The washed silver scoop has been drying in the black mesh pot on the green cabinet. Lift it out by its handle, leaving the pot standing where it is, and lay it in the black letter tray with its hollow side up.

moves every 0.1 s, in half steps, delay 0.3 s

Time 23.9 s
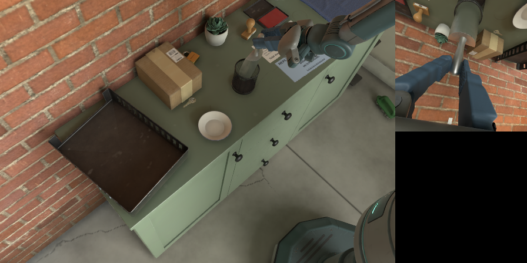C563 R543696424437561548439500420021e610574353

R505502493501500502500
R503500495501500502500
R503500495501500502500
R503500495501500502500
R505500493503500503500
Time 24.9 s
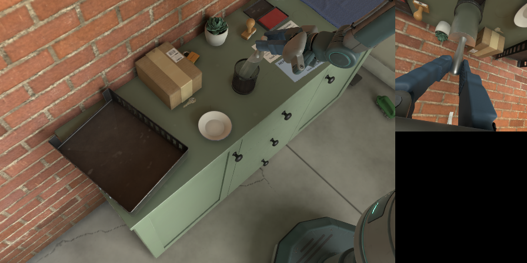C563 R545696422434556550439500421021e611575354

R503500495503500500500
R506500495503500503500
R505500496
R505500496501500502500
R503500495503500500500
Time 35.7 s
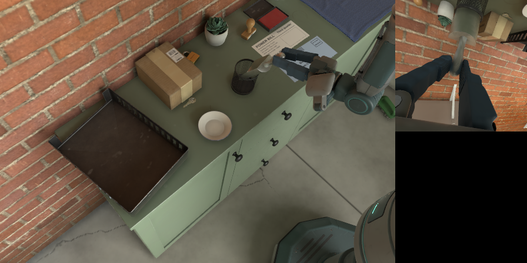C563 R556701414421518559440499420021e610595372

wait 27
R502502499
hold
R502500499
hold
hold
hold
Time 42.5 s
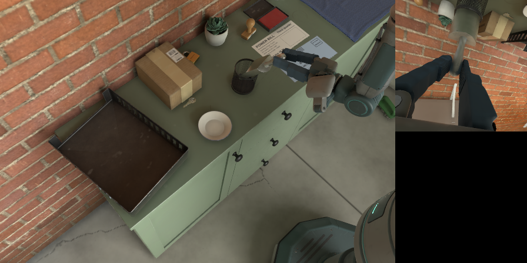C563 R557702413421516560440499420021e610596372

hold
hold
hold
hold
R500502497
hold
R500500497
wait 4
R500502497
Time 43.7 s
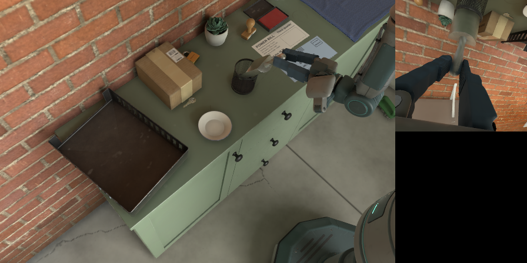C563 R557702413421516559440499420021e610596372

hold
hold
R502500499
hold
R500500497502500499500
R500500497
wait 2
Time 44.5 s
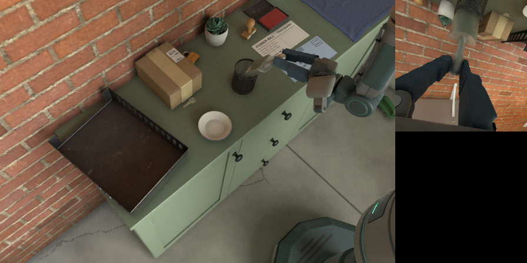C563 R557702413421516559440499420021e610596373

hold
hold
hold
hold
hold
hold
R502500499
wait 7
R502500496500500500500
hold
R502502499
hold
R500500497
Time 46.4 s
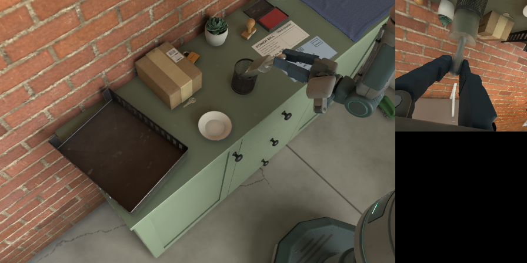C563 R557702413421515559440500420021e610597373

R500500497
hold
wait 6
R500502497500502500500
hold
hold
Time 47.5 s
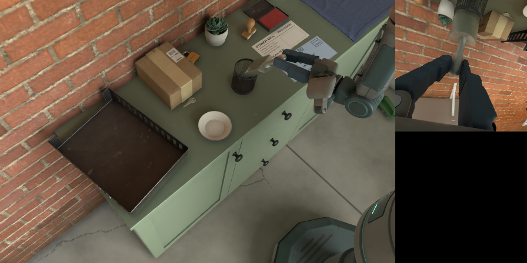C563 R557702413421515559440500420021e610597373

R502500499
hold
hold
hold
hold
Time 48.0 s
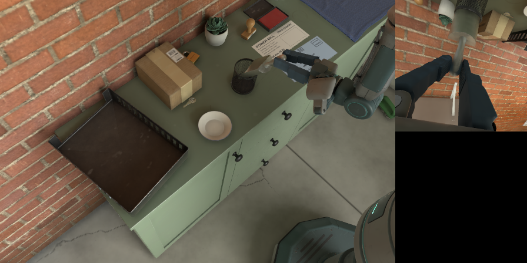C563 R557702413421514560439499420021e609598373

hold
hold
hold
hold
hold
R500500497502500499500
hold
hold
hold
R502500499
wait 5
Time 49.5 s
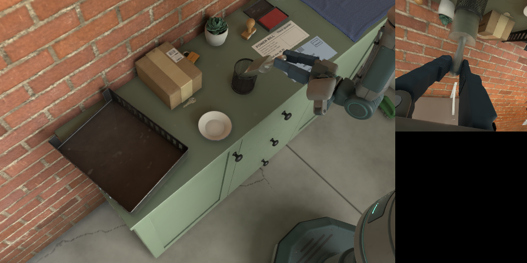C563 R558702413421514560440500420021e609598374

hold
R502500499500500500500
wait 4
R500500497
hold
hold
hold
R486488509491500486500
R474478519481500474500
R465470524476500468500
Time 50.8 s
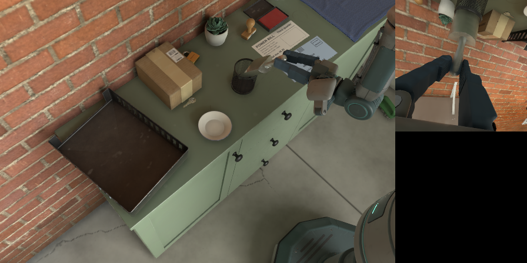C563 R558702413421513560440500420021e609599374

R470474520480500473500
R493490504496502493500
R520508483514500517500
R538524471523500531500
R534520475521500529500
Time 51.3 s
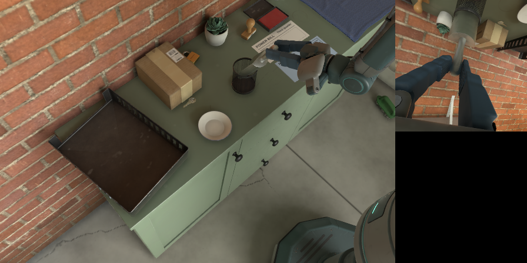C563 R551698418426538555440500420021e611582362

R511506491506500508500
R482488510489500483500
R465474521479500471500
R468474518480500473500
R495490504495500494500
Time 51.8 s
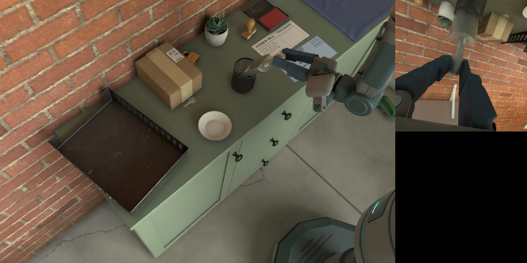C563 R556701414422520559440500420021e610595372

R521508485514500517500
R537524472523500531500
R534522475521500529500
R511508491505500506500
R484488508489500483500
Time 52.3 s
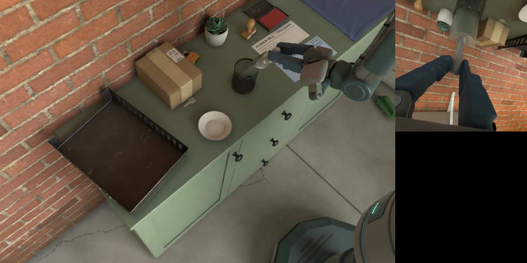C563 R554700415423527558440500420021e611585365

R465474521479500471500
R470474517481500474500
R495492504496502493500
R521510485513500515500
R537524472523500531500
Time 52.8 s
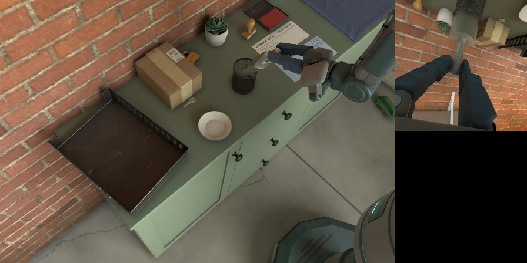C563 R552699417424533557440499420021e610586365

R534522475521500529500
R510506490506500508500
R484488508487500485500
R467474520477500469500
R471474519480500473500
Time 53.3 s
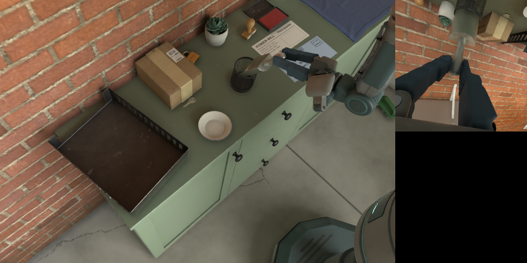C563 R557702413421516560439500420021e610595372

R494490502496500493500
R520510483514500517500
R537524472523500531500
R535522476521500529500
R511506491506500508500
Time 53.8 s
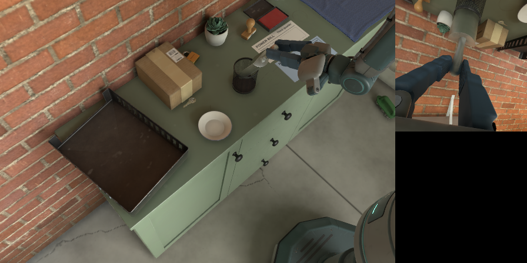C563 R552699416425534557440500420021e611582362

R484488508487500485500
R465474521479500471500
R470474517480500473500
R494492502496500493500
R521510485514500517500
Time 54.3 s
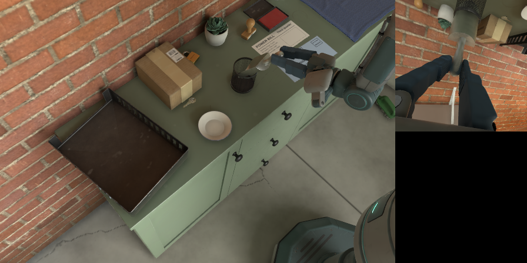C563 R555700415423526558440499420021e610591369

R538524474523500531500
R534522475521500529500
R510508490505500506500
R484488508487500485500
R468472521479500471500
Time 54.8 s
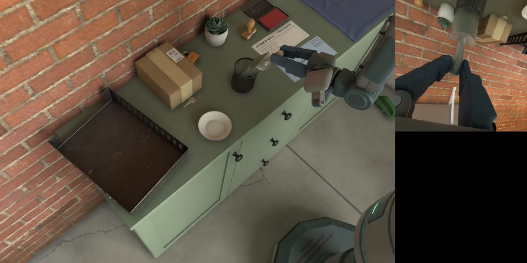C563 R556701414422519559440500420021e610591369

R471474519480500473500
R494492502496500493500
R520510483514500517500
R537526472523502531500
R534522475521500529500
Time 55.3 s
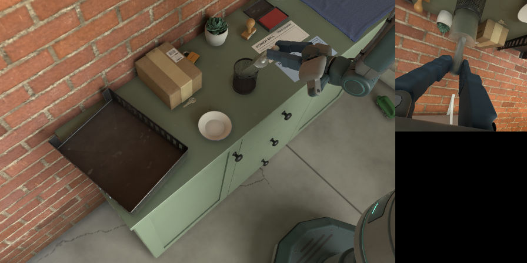C563 R552698417425536556440500420021e611583363

R510508490505500506500
R484488508487500485500
R468474521479500471500
R471474519481500474500
R495490504496500493500
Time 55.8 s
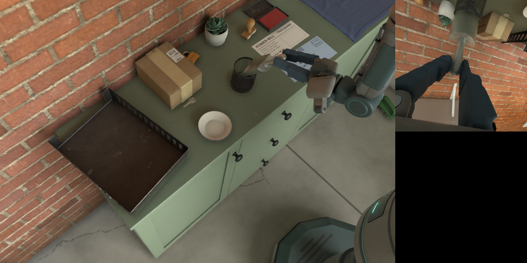C563 R557702414422519559440500420021e610597373

R520508483513500515500
R537524472523500531500
R537524472524500532500
R525518480514500520500
hold
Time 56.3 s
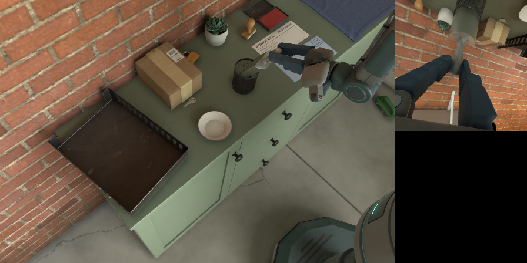C563 R555699415423526558440500420021e611586365

R502502496501500502500
hold
R500500497
R497496500497500497500
R487488506489500486500
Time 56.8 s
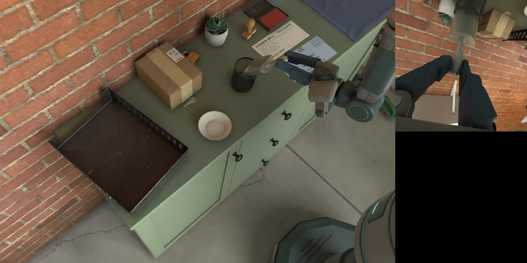C563 R559702412421511560440500420021e610600375

R474476516481500474500
R467470522477500469500
R470472520480500473500
R493490504495500494500
R518508485513500515500
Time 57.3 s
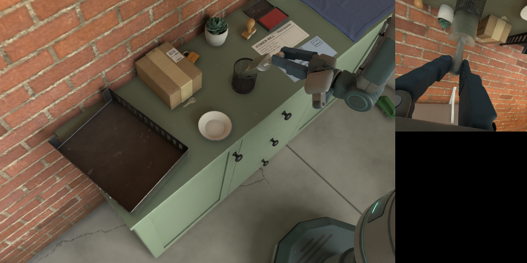C563 R555700415423525558440500420021e610592370

R535526474524500529500
R534522475521500529500
R511506491506500508500
R485484510487500485500
R468472521477500469500
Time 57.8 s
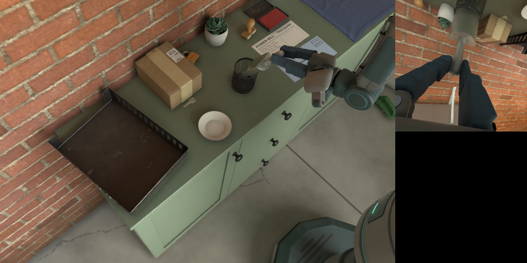C563 R556701414422519559440500420021e610591369

R468472518480500473500
R491492502496500493500
R518510485513500515500
R537526472521500529500
R535522476521500529500
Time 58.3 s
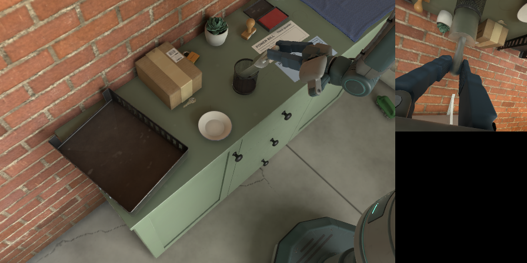C563 R552698417425536556440500420021e611583363

R511506491506500508500
R485486510489500483500
R467472520477500469500
R468474518480502473500
R493490504496502493500
